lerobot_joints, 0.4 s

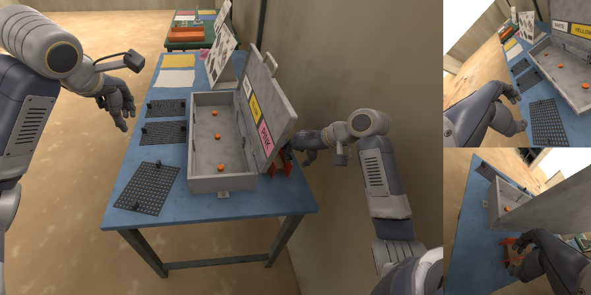R joints 59 47 -44 92 63 -94 -47, 499 -313 127, 9 -7 -99, 63 78 0, 30, tips 15 24 125, 24 70 126, 7 69 125, -10 40 66, -21 39 59. L joints 30 81 -44 96 50 -111 40, 531 166 323, 0 0 -100, -100 0 0, 40, tips 15 -19 125, 24 -74 126, 6 -74 125, -10 -40 66, -21 -39 60. Torso joints 553. Base. Head -8 45. Camera 114 -12 617, 70 -10 -71, -14 -99 0
{"right_j1.pos": 59.1, "right_j2.pos": 46.7, "right_j3.pos": -44.2, "right_j4.pos": 92.2, "right_j5.pos": 63.0, "right_j6.pos": -94.1, "right_j7.pos": -47.4, "right_grip.pos": 32, "right_thumb_x.pos": 14.7, "right_thumb_y.pos": 24.1, "right_thumb_z.pos": 124.6, "right_index_x.pos": 24.0, "right_index_y.pos": 69.8, "right_index_z.pos": 125.9, "right_middle_x.pos": 6.6, "right_middle_y.pos": 69.0, "right_middle_z.pos": 125.4, "right_ring_x.pos": -9.9, "right_ring_y.pos": 40.4, "right_ring_z.pos": 65.7, "right_little_x.pos": -21.1, "right_little_y.pos": 39.0, "right_little_z.pos": 59.4, "left_j1.pos": 30.0, "left_j2.pos": 81.2, "left_j3.pos": -44.2, "left_j4.pos": 96.0, "left_j5.pos": 49.8, "left_j6.pos": -111.3, "left_j7.pos": 39.9, "left_grip.pos": 42, "left_thumb_x.pos": 14.7, "left_thumb_y.pos": -19.2, "left_thumb_z.pos": 124.5, "left_index_x.pos": 23.8, "left_index_y.pos": -74.4, "left_index_z.pos": 125.6, "left_middle_x.pos": 6.2, "left_middle_y.pos": -74.2, "left_middle_z.pos": 125.1, "left_ring_x.pos": -9.9, "left_ring_y.pos": -40.5, "left_ring_z.pos": 65.8, "left_little_x.pos": -21.5, "left_little_y.pos": -39.3, "left_little_z.pos": 59.9, "t1.pos": 553.4, "forward.pos": 0.0, "left.pos": 0.0, "turn_left.pos": 0.0, "pan.pos": -8.0, "tilt.pos": 45.1}

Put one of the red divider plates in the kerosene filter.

{"right_j1.pos": 49.7, "right_j2.pos": 55.8, "right_j3.pos": -42.7, "right_j4.pos": 73.5, "right_j5.pos": 68.6, "right_j6.pos": -89.7, "right_j7.pos": -65.7, "right_grip.pos": 31, "right_thumb_x.pos": 14.7, "right_thumb_y.pos": 24.2, "right_thumb_z.pos": 124.5, "right_index_x.pos": 23.9, "right_index_y.pos": 69.8, "right_index_z.pos": 125.9, "right_middle_x.pos": 6.6, "right_middle_y.pos": 69.1, "right_middle_z.pos": 125.3, "right_ring_x.pos": -9.9, "right_ring_y.pos": 40.5, "right_ring_z.pos": 65.4, "right_little_x.pos": -20.8, "right_little_y.pos": 39.0, "right_little_z.pos": 59.5, "left_j1.pos": 30.0, "left_j2.pos": 81.3, "left_j3.pos": -44.2, "left_j4.pos": 96.1, "left_j5.pos": 49.8, "left_j6.pos": -111.4, "left_j7.pos": 39.9, "left_grip.pos": 42, "left_thumb_x.pos": 14.8, "left_thumb_y.pos": -18.4, "left_thumb_z.pos": 124.5, "left_index_x.pos": 23.8, "left_index_y.pos": -74.4, "left_index_z.pos": 125.6, "left_middle_x.pos": 6.2, "left_middle_y.pos": -74.3, "left_middle_z.pos": 125.1, "left_ring_x.pos": -9.9, "left_ring_y.pos": -40.5, "left_ring_z.pos": 65.8, "left_little_x.pos": -21.3, "left_little_y.pos": -39.3, "left_little_z.pos": 60.0, "t1.pos": 553.4, "forward.pos": 0.1, "left.pos": 0.0, "turn_left.pos": 0.0, "pan.pos": -7.8, "tilt.pos": 45.1}
